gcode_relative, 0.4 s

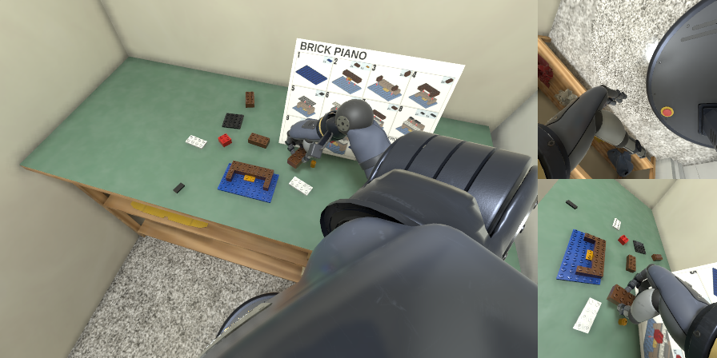R 353 -402 878, -1 0 -100, 100 10 -1, 14, tips 15 27 124, 15 67 125, 6 45 63, -10 42 56, -22 42 51. L 32 270 460, -72 -21 -66, -53 -44 72, 96, tips 15 12 123, 21 -106 124, 4 -106 125, -13 -107 122, -28 -104 102. Base. Head -43 58. Camera 100 -48 1435, 39 -36 -85, -69 -73 0

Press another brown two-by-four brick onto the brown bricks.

T1 G91 G1 X59.0 Y72.5 Z4.2 A0.3 B-0.2 C12.2 S0.0
